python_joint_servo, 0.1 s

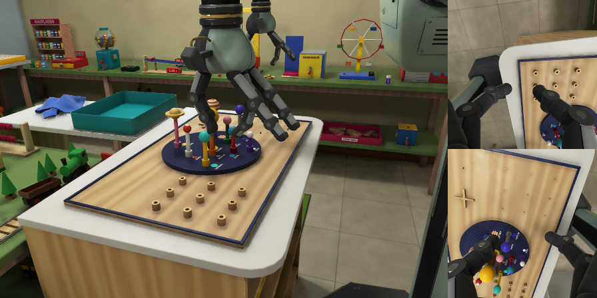R joints 128 53 -123 122 -77 18 -31, 449 -280 246, 0 1 -100, -100 -10 0, 61, tips 0 -40 145, 23 102 129, 0 38 146, -23 102 129. L joints 140 67 -132 126 -84 17 -53, 407 360 253, 0 0 -100, 96 -28 0, 27, tips 0 23 145, 23 -103 129, 0 -22 146, -23 -103 129. Torso joints 760. Base. Camera 276 857 435, 24 -89 -40, -97 -25 -3
right.servo_j([2.236, 0.925, -2.148, 2.127, -1.342, 0.316, -0.545])
right.gripper.move(0.061)
right.move_thumb(0.000, -0.040, 0.145)
right.move_index(0.023, 0.102, 0.129)
right.move_middle(0.000, 0.038, 0.146)
right.move_ring(-0.023, 0.102, 0.129)
left.servo_j([2.441, 1.169, -2.307, 2.205, -1.459, 0.297, -0.926])
left.gripper.move(0.027)
left.move_thumb(0.000, 0.023, 0.145)
left.move_index(0.023, -0.103, 0.129)
left.move_middle(0.000, -0.022, 0.146)
left.move_ring(-0.023, -0.103, 0.129)
torso.move(0.760)
base.move(0.000, 0.000, 0.000)

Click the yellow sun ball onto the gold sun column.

right.servo_j([2.369, 1.030, -2.256, 2.170, -1.380, 0.332, -0.634])
right.gripper.move(0.062)
right.move_thumb(0.000, -0.041, 0.145)
right.move_index(0.023, 0.102, 0.130)
right.move_middle(0.000, 0.039, 0.146)
right.move_ring(-0.023, 0.102, 0.130)
left.servo_j([2.442, 1.168, -2.306, 2.205, -1.460, 0.297, -0.925])
left.gripper.move(0.028)
left.move_thumb(0.000, 0.023, 0.144)
